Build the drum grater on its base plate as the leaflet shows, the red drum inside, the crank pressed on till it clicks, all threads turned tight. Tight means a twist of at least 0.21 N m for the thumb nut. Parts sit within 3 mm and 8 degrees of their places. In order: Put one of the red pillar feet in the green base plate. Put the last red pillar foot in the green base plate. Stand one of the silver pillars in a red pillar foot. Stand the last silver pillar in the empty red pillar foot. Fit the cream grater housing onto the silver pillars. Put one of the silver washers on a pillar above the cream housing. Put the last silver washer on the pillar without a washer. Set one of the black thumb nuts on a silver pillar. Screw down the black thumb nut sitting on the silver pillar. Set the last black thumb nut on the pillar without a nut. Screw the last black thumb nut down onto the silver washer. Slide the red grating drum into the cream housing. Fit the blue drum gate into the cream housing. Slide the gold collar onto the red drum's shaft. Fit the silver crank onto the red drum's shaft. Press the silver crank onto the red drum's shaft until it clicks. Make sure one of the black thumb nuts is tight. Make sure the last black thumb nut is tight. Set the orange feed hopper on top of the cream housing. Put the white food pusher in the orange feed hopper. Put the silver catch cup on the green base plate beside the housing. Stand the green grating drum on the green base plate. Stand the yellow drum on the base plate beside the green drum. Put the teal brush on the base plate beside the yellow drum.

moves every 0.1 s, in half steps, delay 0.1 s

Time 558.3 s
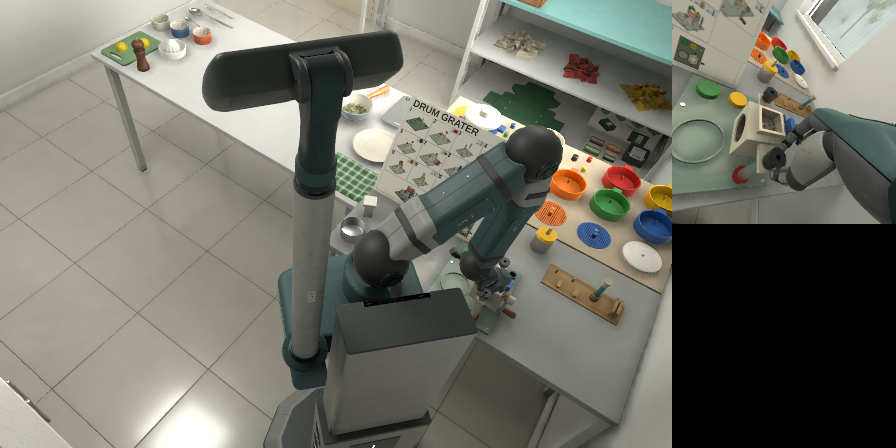C552 R617791426501600499594500534011t510527624i515563625m507545563e590650413

R501500498508514503500t513528490i504477491
R501500496508514503500t515527491i504478492
R501500498508512503500
R499500497508512503500
R499500497508514501500t516526491i503479492
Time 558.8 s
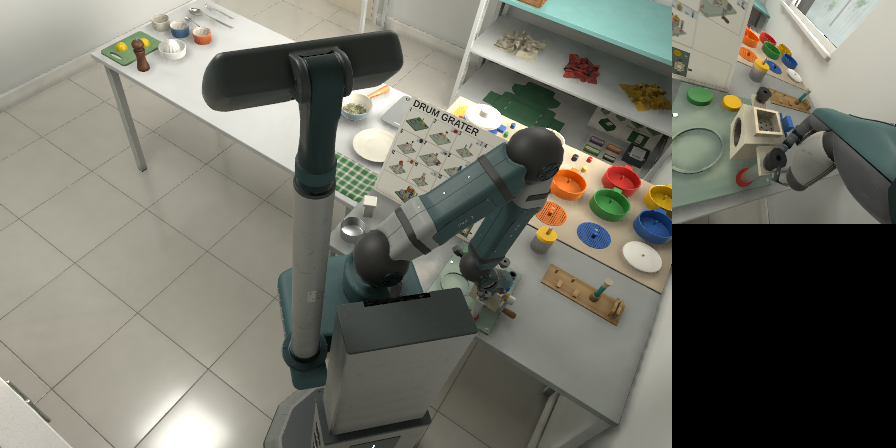C552 R617791426499600506597500524011t508528624i516563625m507545563e591650412

R499500497508514501500
R501500498508514501500t517525492i502480493
R500500500508514501500
R500500500508514501500t517525491i503480492
R500500500508512501500
